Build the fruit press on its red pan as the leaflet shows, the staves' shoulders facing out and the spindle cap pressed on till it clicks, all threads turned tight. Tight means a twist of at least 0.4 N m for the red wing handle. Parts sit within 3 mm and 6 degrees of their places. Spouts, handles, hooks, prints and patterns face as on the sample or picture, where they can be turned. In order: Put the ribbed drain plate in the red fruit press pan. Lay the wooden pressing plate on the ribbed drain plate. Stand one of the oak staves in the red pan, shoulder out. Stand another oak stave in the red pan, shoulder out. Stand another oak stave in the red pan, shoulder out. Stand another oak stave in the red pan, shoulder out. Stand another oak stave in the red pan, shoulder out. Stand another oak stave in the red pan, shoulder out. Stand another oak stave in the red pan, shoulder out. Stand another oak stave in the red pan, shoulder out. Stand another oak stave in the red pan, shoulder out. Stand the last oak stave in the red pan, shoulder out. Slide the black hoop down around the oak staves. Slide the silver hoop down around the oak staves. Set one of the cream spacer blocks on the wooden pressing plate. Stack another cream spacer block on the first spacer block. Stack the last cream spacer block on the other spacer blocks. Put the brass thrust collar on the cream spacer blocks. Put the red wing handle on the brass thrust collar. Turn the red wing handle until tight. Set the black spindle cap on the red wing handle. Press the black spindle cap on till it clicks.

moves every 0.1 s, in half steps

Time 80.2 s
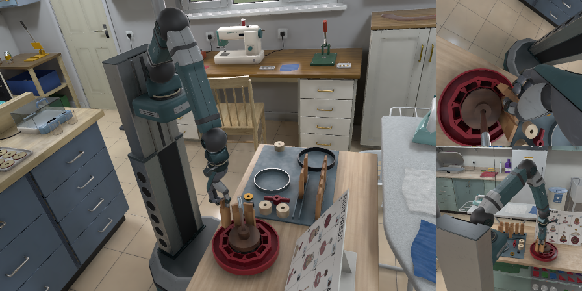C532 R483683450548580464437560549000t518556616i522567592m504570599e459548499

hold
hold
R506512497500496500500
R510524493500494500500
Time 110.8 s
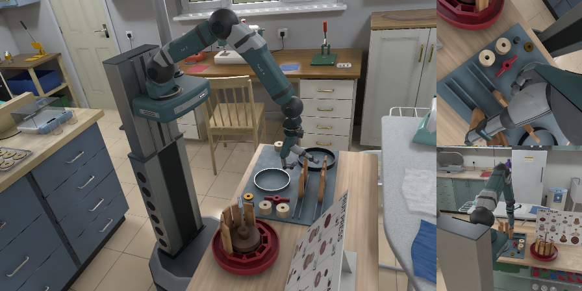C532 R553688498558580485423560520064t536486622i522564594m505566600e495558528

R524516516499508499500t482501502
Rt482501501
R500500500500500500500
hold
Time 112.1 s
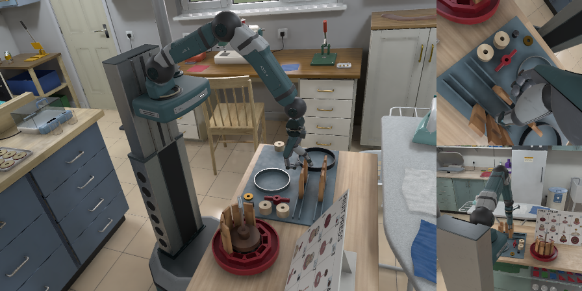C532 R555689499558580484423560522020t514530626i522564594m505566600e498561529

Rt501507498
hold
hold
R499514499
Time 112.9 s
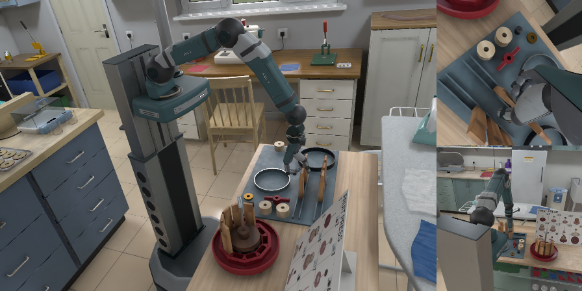C532 R555697499558580484423560522013t515537624i522564594m505566600e500567528

R506526497
R504514499
hold
hold
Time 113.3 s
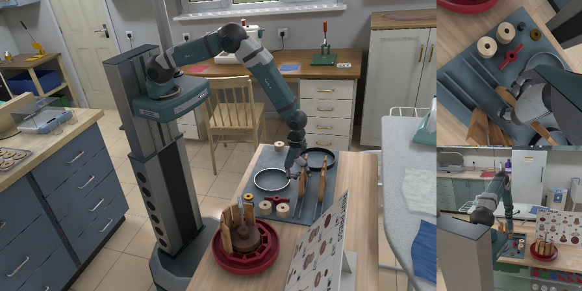C532 R556701499558580484423560522013t515537624i522564594m505566600e501570527

hold
Rt503516494
hold
Rt503516493
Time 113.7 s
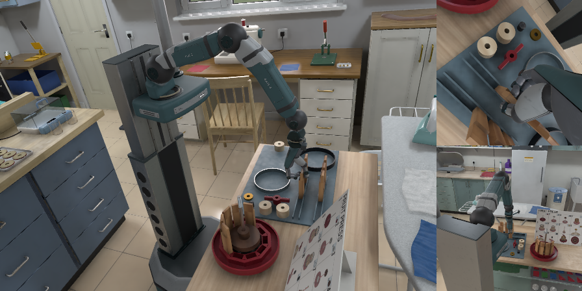C532 R556701499558580484423560522001t518549620i522564594m505566600e501570527

Rt503515492
Rt502515491
Rt502514491m500499500
hold
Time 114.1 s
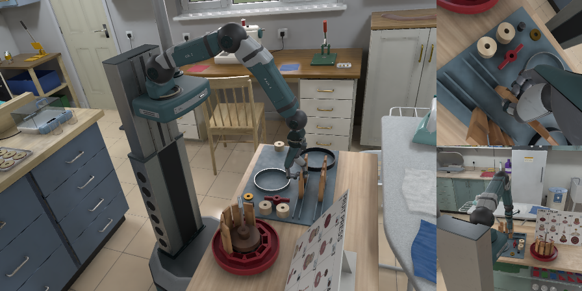C532 R556701499558580484423560522000t518553618i523565594m505568600e501570527

Rt501513492
Rt500513492
hold
hold
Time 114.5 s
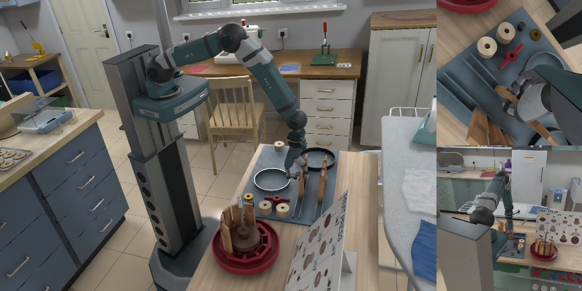C532 R556701499558580484423560522000t517553617i523565594m505568599e501570527

R500490500
R500480500
R500472497
R496468490500496500500
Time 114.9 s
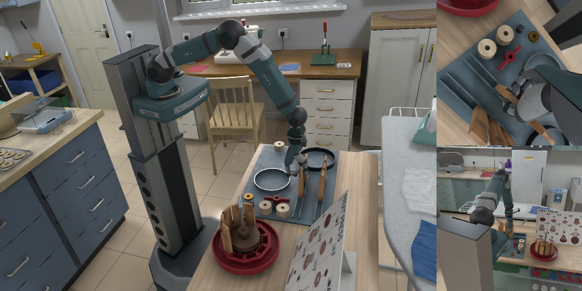C532 R556696499558580484423561521000t517553617i522565594m505568599e500568528

R486466460500482500500
R476466428500466500500
R462466399500452500500
R450466387501444501500
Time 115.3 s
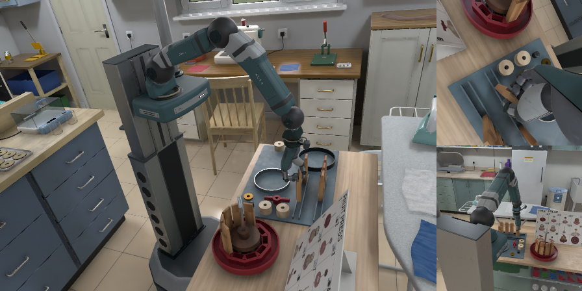C532 R551690486560580497420560503000t517553617i522565594m505568599e494563520

R437466385500442500500
R428466388500440500500
R421468395500442500500
R417468402500444500500
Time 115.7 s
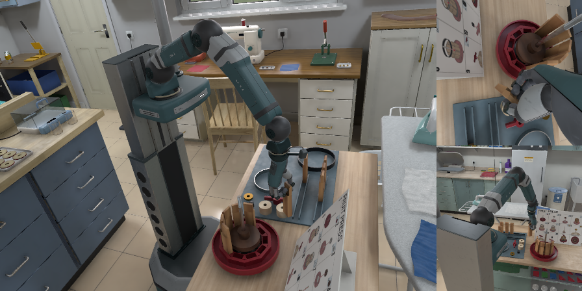C532 R534682460554580526428560466000t517553617i522565594m505568599e482561507

R410468409500444500500
R401470415500444500500
R399472423500448500500
R399474429500450500500
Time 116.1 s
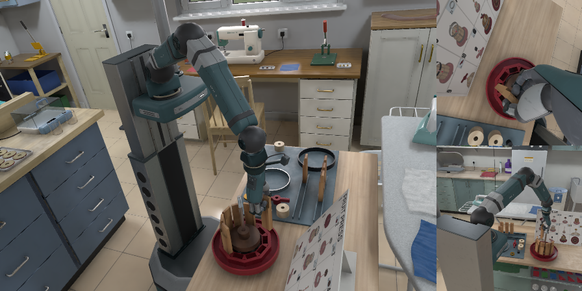C532 R512676443540580545447560441000t517553617i522565594m505568599e470560498

R408480442500456500500
R420492453500462500500
R422514459500466500500
R424536463500468500500
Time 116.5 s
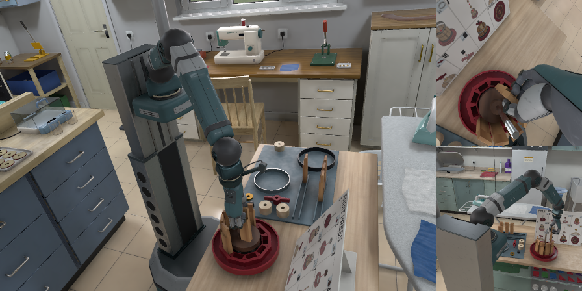C532 R494676433526580555465561428000t517553617i522565594m505568599e460561491

R442546473500476500500
R462546484500484500500
R483528494
hold
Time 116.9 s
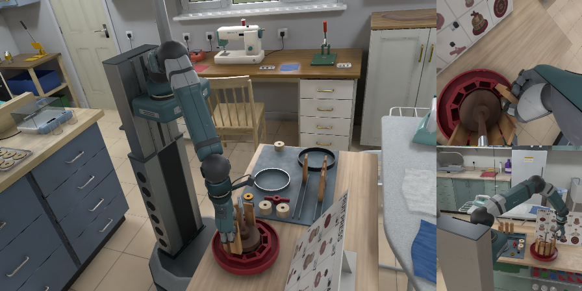C532 R486684430520579557473561425000t517553617i522565594m505568599e456568487

R501498501497500500500
hold
hold
R500510506
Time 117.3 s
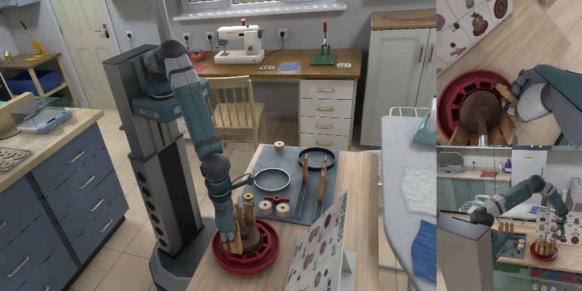C532 R487683430521580557473560425000t517553617i522565594m505568599e456567487

R500520511
R500522511
R500520506
R501518501
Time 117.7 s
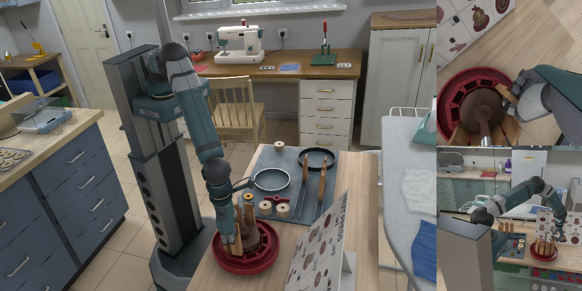C532 R486688432520580557473560425000t517553617i522565594m505568599e457569486

R500518500
R500518500
R500518500500502500500
R501516496
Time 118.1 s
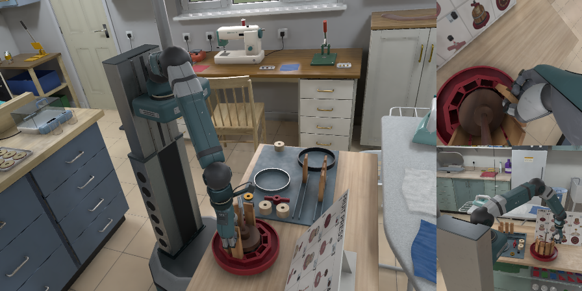C532 R487692432521580557472560425000t517553617i522565594m505568599e457572486

R503516492500500500500
R503516494
R501516499
hold
